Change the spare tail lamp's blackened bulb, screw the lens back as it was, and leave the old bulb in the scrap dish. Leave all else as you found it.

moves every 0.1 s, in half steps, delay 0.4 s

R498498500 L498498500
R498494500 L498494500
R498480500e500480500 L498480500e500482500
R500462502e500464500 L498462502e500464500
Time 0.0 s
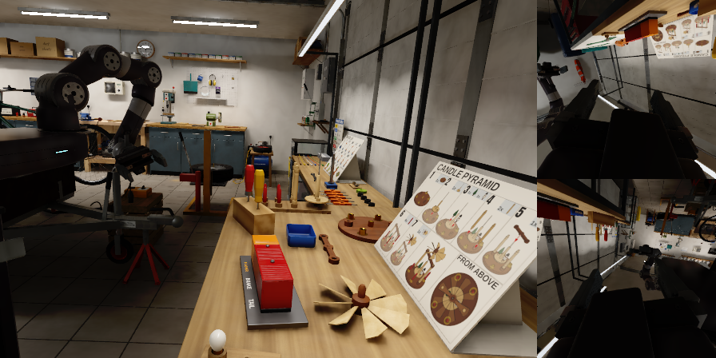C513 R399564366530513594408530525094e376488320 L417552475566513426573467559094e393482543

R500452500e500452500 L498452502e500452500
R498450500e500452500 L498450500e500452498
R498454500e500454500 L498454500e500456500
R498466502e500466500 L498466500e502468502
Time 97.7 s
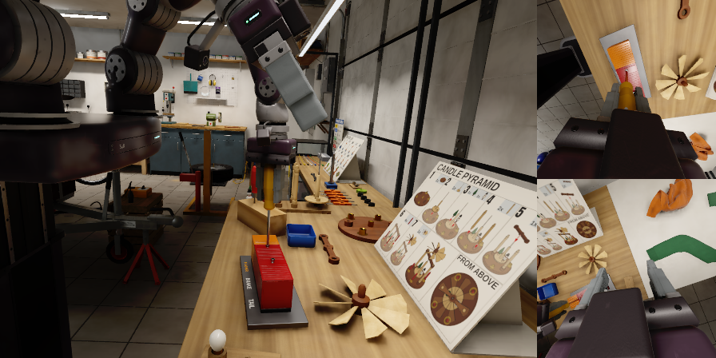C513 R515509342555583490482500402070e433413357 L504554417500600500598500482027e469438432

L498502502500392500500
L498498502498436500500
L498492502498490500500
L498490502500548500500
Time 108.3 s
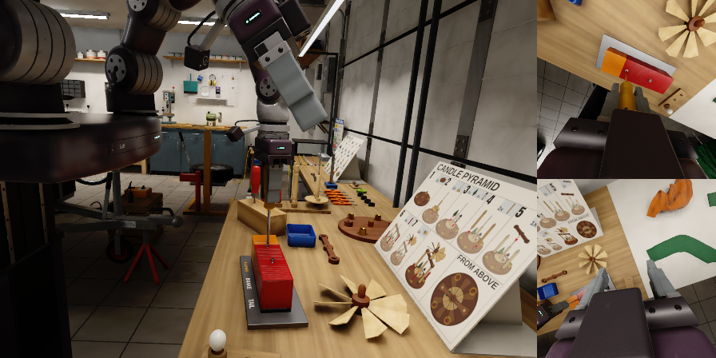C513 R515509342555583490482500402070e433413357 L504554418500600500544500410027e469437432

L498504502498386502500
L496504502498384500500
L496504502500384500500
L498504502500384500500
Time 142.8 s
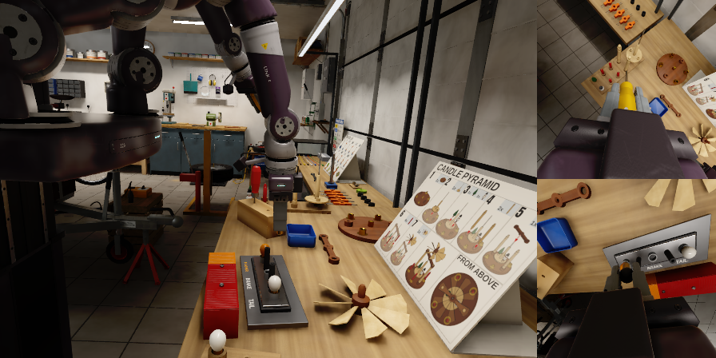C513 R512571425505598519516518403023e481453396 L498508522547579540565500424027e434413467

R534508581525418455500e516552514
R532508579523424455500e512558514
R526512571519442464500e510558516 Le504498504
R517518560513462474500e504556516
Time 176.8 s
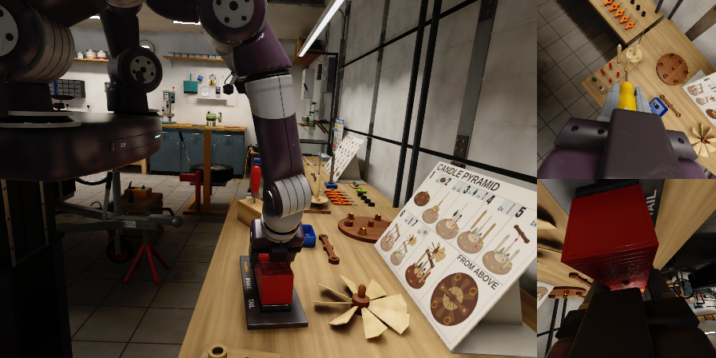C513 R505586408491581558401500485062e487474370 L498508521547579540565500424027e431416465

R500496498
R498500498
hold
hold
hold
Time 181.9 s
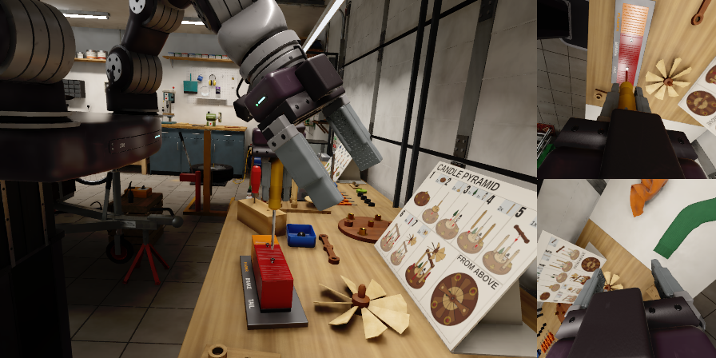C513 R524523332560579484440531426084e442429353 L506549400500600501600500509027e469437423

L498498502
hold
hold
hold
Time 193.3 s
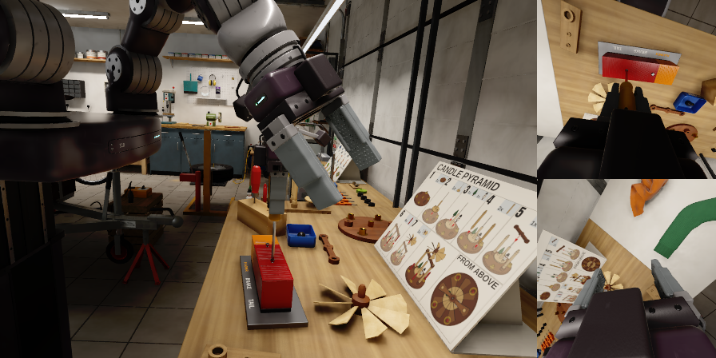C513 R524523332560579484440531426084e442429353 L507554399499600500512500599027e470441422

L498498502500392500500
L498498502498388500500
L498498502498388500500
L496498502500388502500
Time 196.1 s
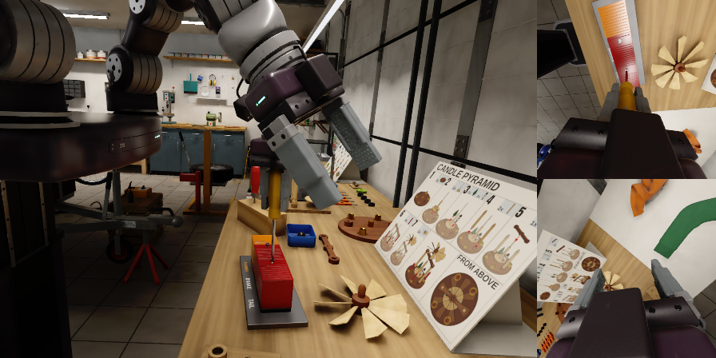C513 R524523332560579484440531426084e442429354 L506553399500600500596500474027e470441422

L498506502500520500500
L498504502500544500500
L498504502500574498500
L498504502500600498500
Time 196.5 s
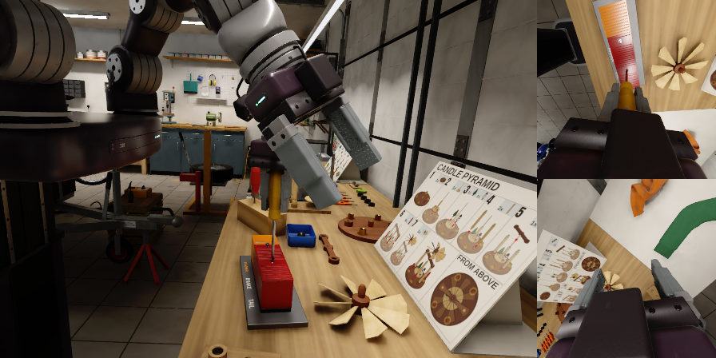C513 R524523332560579484440531426084e442429354 L506554399500600500596500474027e470441422

L498504502500612498500
L498504502500614500500
L498504502502614500500
L496504502502614498500
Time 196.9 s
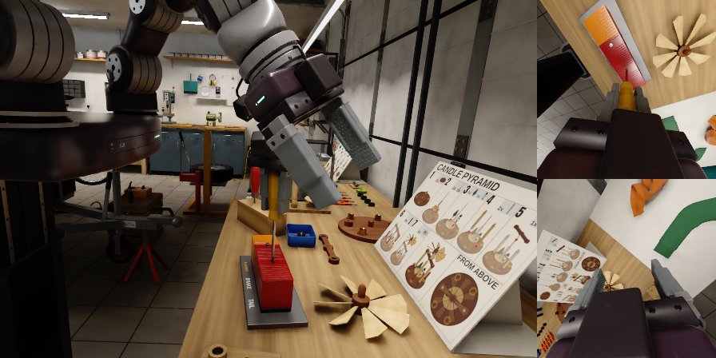C513 R524523332560579484440531426084e442429353 L506554399500600500572500430027e470441422

L496504504500614498500
L498504504500616498500
L498504504502616500500
L498504502502614498500
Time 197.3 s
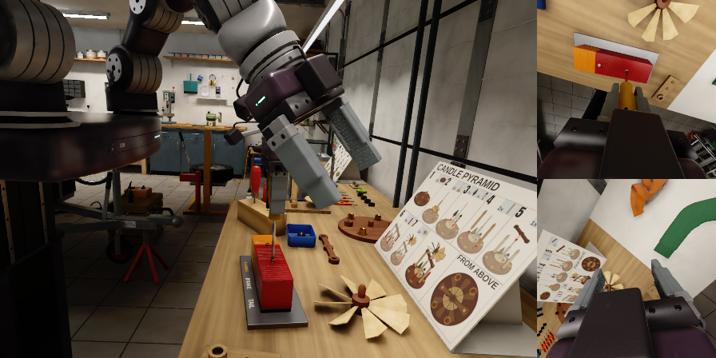C513 R524523332560579484440531426084e442429353 L506554399500600500507500400027e470441422

L498504502502614498500
L498504502502614498500
L498504504502614498500
L498504504502616498500
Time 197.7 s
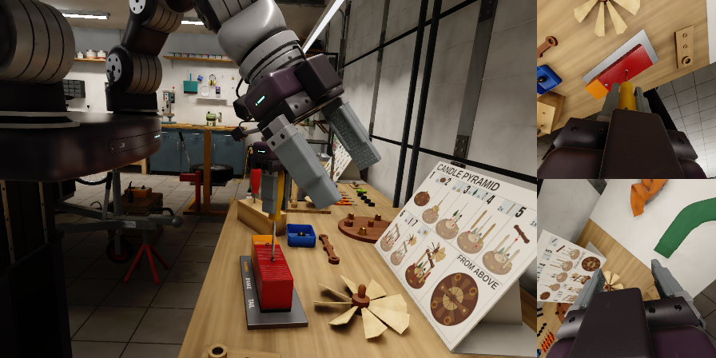C513 R524523332560579484440531426084e442429353 L506554400500600499424499436027e470441422

L498504502502616498500
L500504502502614498500
L500504502502614498500
L498504502502614498500
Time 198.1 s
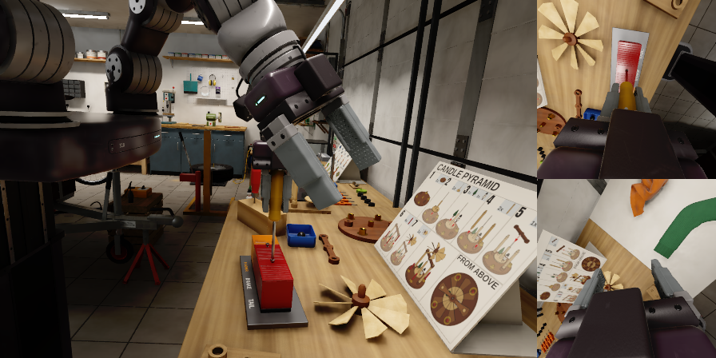C513 R524523332560579484440531426084e442429353 L506554400500600499400500503027e470441422

L498504502500614498500
L498504502500616498500
L498504502500616498500
L498502502500606498500
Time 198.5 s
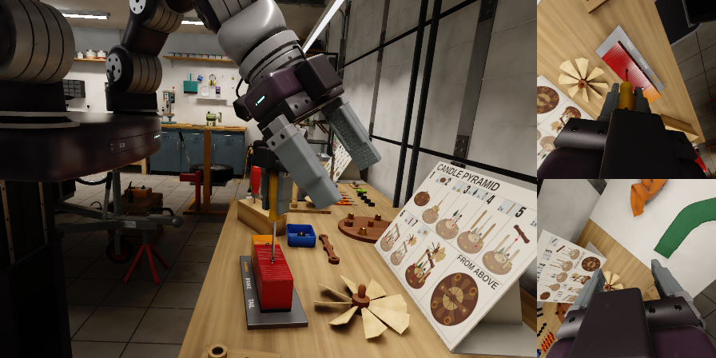C513 R524523332560579484440531426084e442429353 L507554399499600500443500582027e470442422

L498498502500562498500
L498492502500510498500
L498490502500454500500
L498494502500412500500
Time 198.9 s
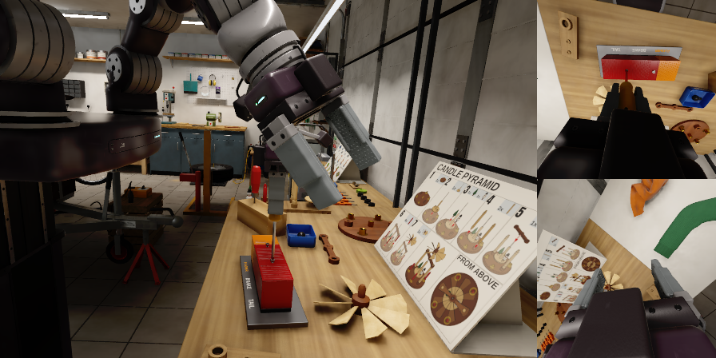C513 R524523332560579484440531426084e442429353 L507554399499600500521500598027e470442422

L498498502500392500500
L498498502500390500500
L498498502498390500500
L496498502498390502500
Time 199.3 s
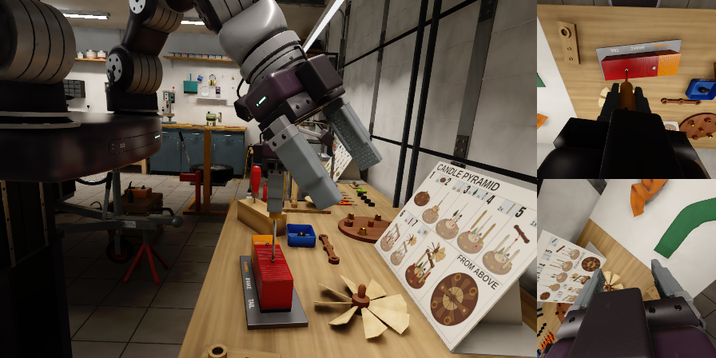C513 R524523332560579484440531426084e442429354 L507553400500600500496500600027e470441422

L496498504498390502500
L496498502500390502500
L496498502500390500500
L498498502500390500500
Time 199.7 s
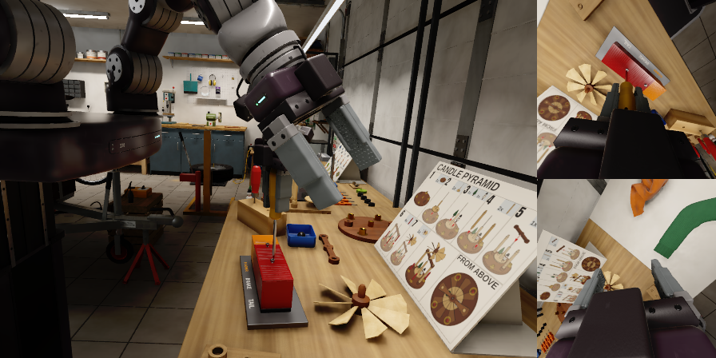C513 R524523332560579484440531426084e442429354 L507553400500600500424500566027e469441423

L498498502498388502500
L498498500498388502500
L496498500498390500500
L496498502500390500500
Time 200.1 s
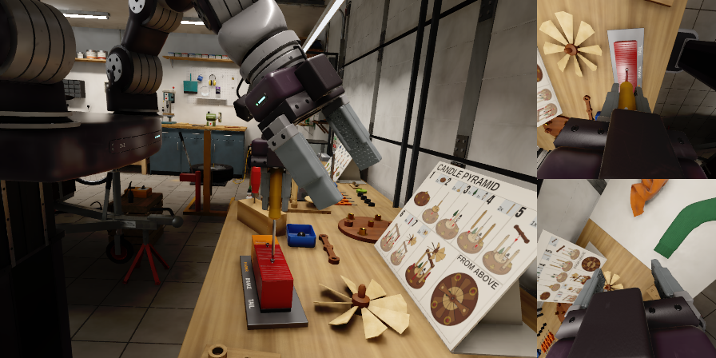C513 R524523332560579484440531426084e442429354 L506553400500600500400500490027e469441422

L498498502500390502500
L498498500498390502500
L498498500498390500500
L498498502498390500500
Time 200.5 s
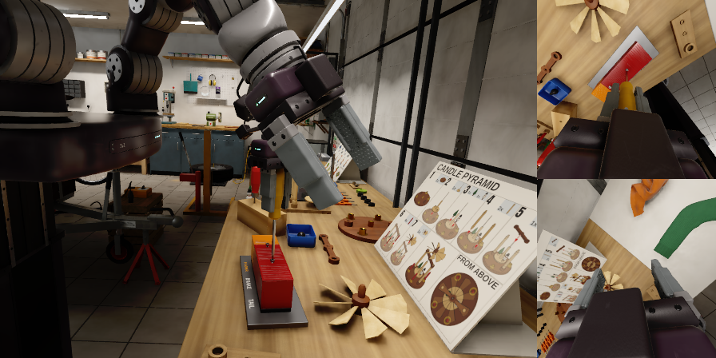C513 R524523332560579484440531426084e442429354 L506553400500600500439500420027e469441422

L498498502498390500500
L498498500500388500500
L498498500500388500500
L498498500498396500500
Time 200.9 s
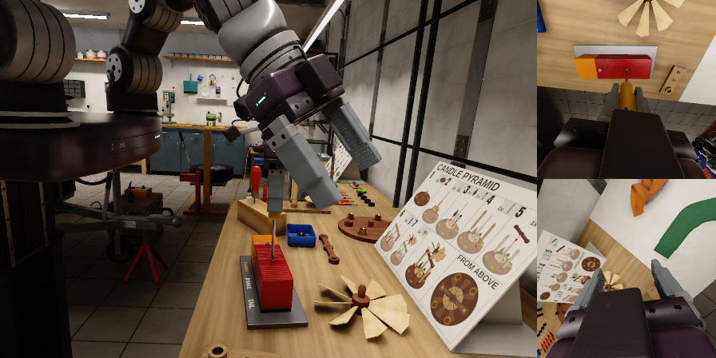C513 R524523332560579484440531426084e442429354 L506553400500600500516500401027e469441422

L498498502498424500500
L498500502500454500500
L498504502500466500500
L498508502500472500500
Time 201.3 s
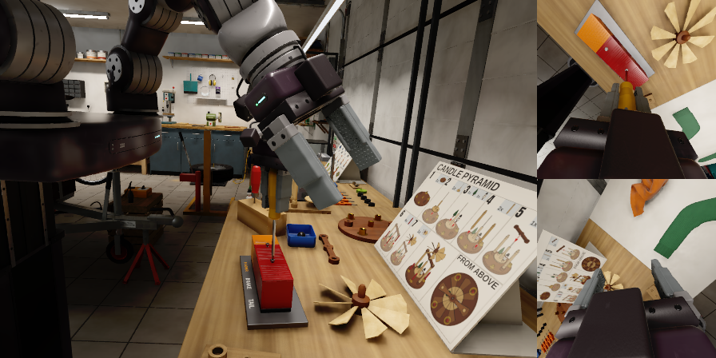C513 R524523332560579484440531426084e442429354 L506553399500600500582500443027e469441422

L498506502500500500500
L498504502500536500500
L498504502500574500500
L498504502500600498500
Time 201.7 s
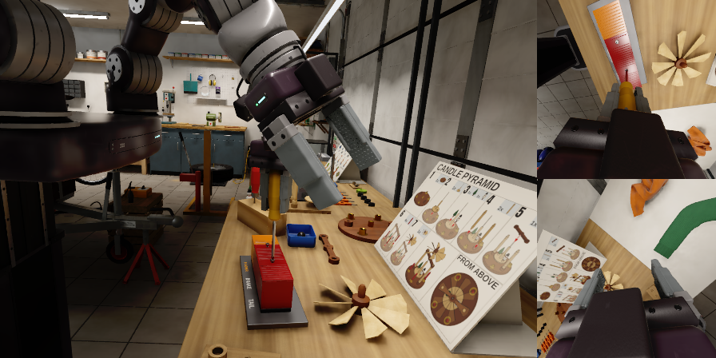C513 R524523332560579484440531426084e442429354 L506554399500600500595500470027e470442422

L496504502500612498500
L496504502502616498500
L498504502502616500500
L498504504502616500500
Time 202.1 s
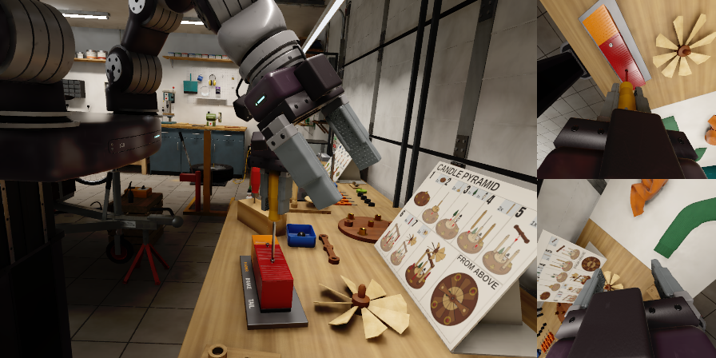C513 R524523332560579484440531426084e442429353 L506554399500600500578500438027e470442422

L498504504500616500500
L498504504502616498500
L496504504502616498500
L498504504502616498500
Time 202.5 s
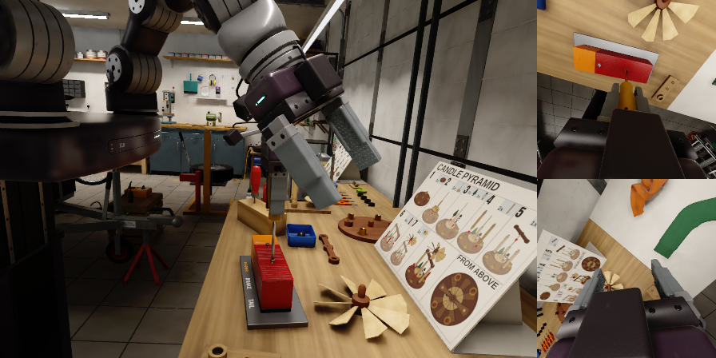C513 R524523332560579484440531426084e442429353 L506554399500600500496500400027e470442422

L498504504502614498500
L498504504502614498500
L498504502502616498500
L498504502502616498500
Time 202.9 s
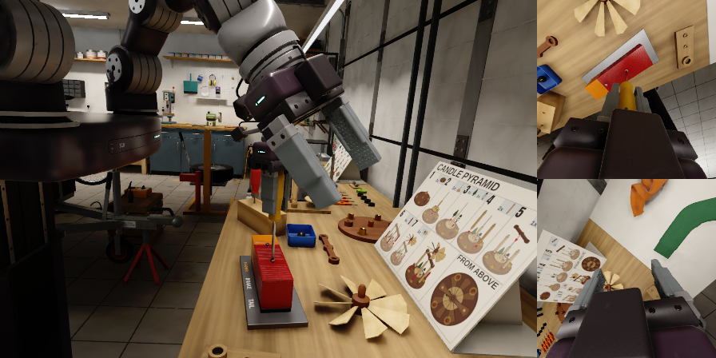C513 R524523332560579484440531426084e442429353 L506554400500600499423500436027e470442422

L498504502502616498500
L500504502502616498500
L500504502502616498500
L498504502502616498500
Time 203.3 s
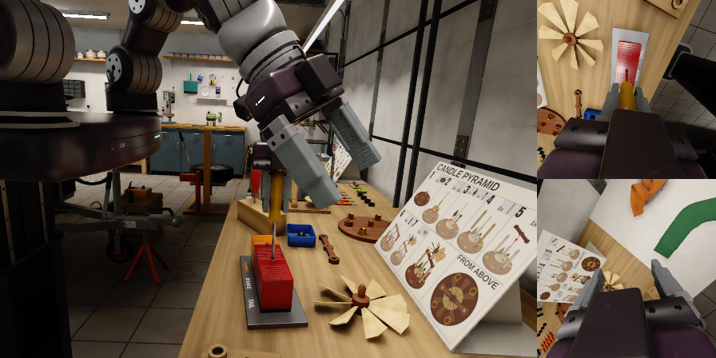C513 R524523332560579484440531426084e442429353 L506554400500600500401500513027e470442422

L498504502500616498500
L498504502500616498500
L498504502500616498500
L498504502500608498500
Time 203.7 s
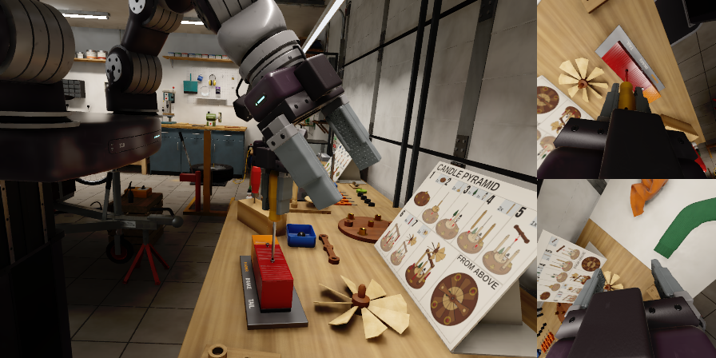C513 R524523332560579484440531426084e442429353 L507554399499600500435500576027e470442422

L498504502500568498500
L498504502500528498500
hold
hold
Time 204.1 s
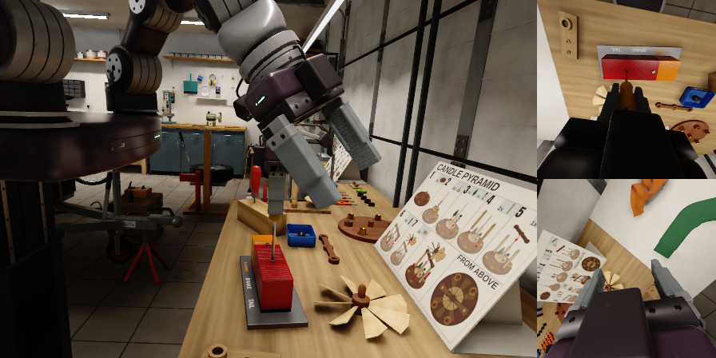C513 R524523332560579484440531426084e442429353 L507554399499600500521500598027e470442422

L498498502500496500500
L498492502500484500500
L498490502500448500500
L498494502500410500500
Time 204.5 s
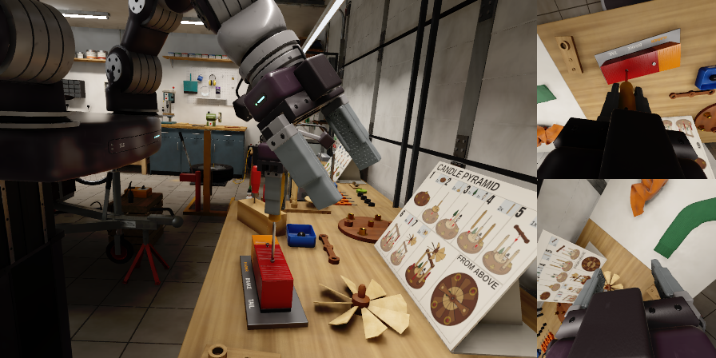C513 R524523332560579484440531426084e442429353 L506554399500600500532500595027e470442422

L496496502500394500500
L498498502500390500500
L498498502498390500500
L498498502498390502500
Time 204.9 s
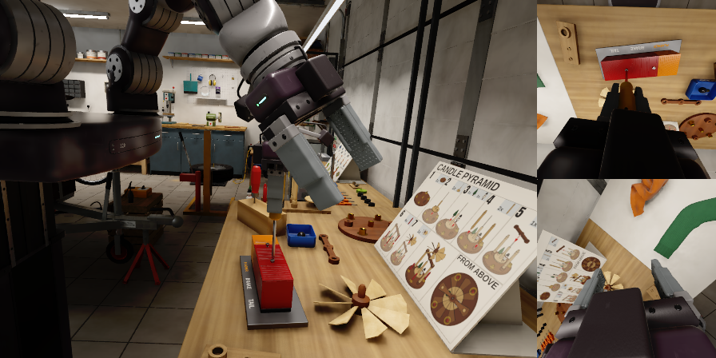C513 R525523332560579484440531426084e442429354 L507553400500600500496500600027e469441423

L498498502498390502500
L498498502500390502500
L496498502500390500500
L496498500500390500500
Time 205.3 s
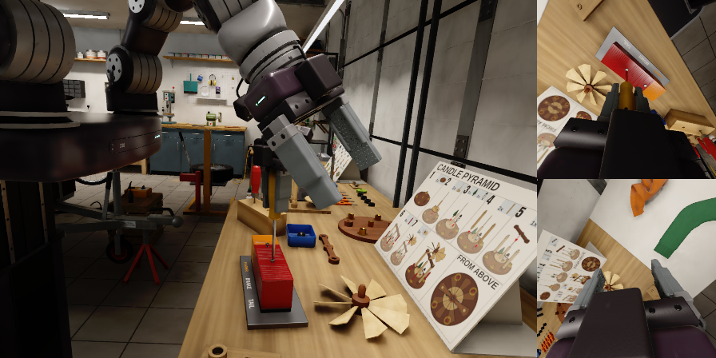C513 R524523332560579484440531426084e442429354 L506553400500600500432500573027e469441423

L496498500498388500500
L498498502498388502500
L498498502498390502500
L498498502498390500500
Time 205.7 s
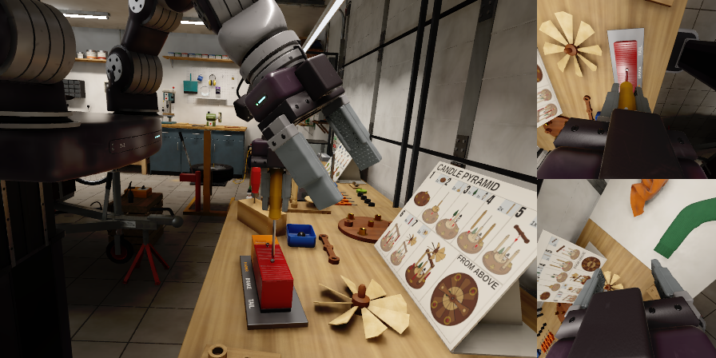C513 R524523332560579484440531426084e442429354 L506553400500600500400500490027e469441422

L496498500500390500500
L496498500500390502500
L498498500498390502500
L498498502498388500500
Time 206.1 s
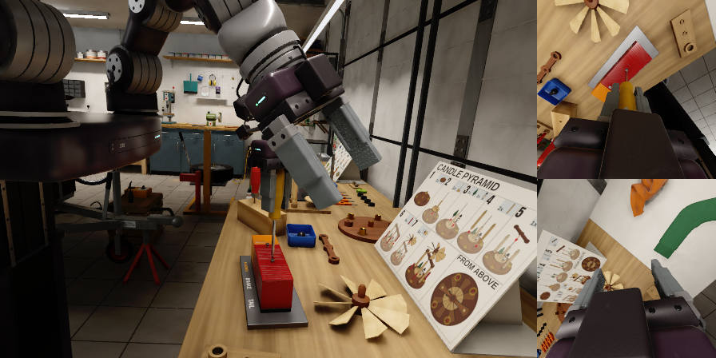C513 R524523332560579484440531426084e442429354 L506553400500600500439500421027e469441423

L498498502498388500500
L498498502498390500500
L498498502500390500500
L498498500500396500500
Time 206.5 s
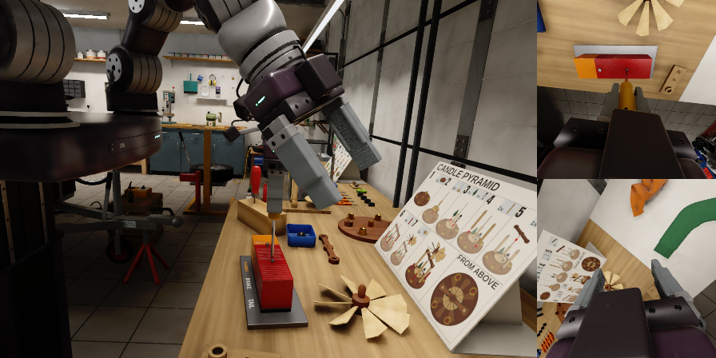C513 R524523332560579484440531426084e442429354 L506553399500600500517500401027e469441422

L498498500498424500500
L498498502498454500500
L498504502500466500500
L498510502500472500500
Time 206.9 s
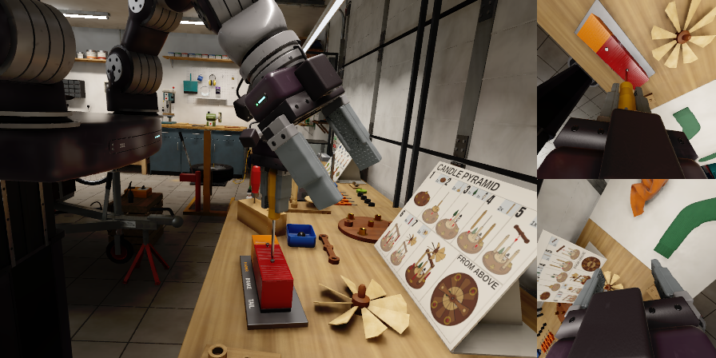C513 R524523332560579484440531426084e442429354 L506553399500600500582500443027e469441422

L498506502500500500500
L498504502500536500500
L498504502500574500500
L498504502500600500500
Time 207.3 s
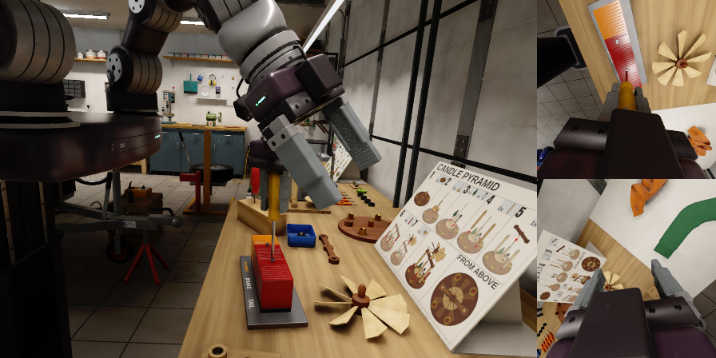C513 R524523332560579484440531426084e442429354 L506554399500600500595500469027e469442422

L496504502502612498500
L496504502502616498500
L496504502502616500500
L498504502502616500500
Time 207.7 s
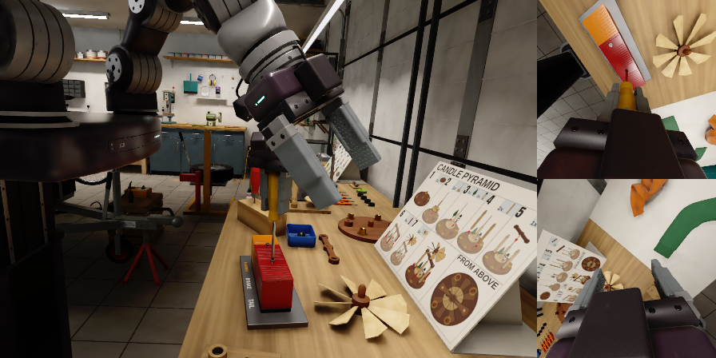C513 R524523332560579484440531426084e442429353 L506554399500600500572500430027e470442422

L498504504500616500500
L498504504500614500500
L498504502502614498500
L496504502502616498500
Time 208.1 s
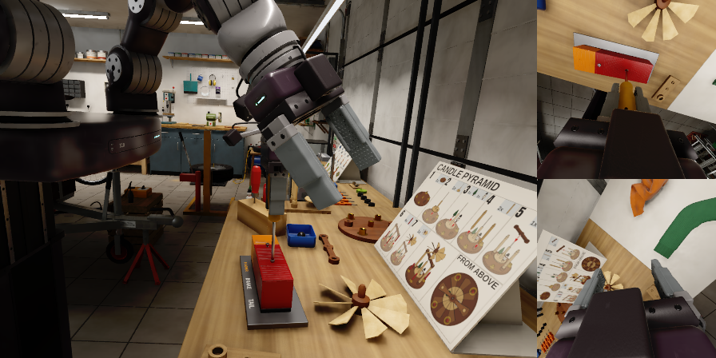C513 R524523332560579484440531426084e442429353 L506554399500600500496500400027e470442422

L498504502502616498500
L498504504502616498500
L498504504502616498500
L498504502502616498500
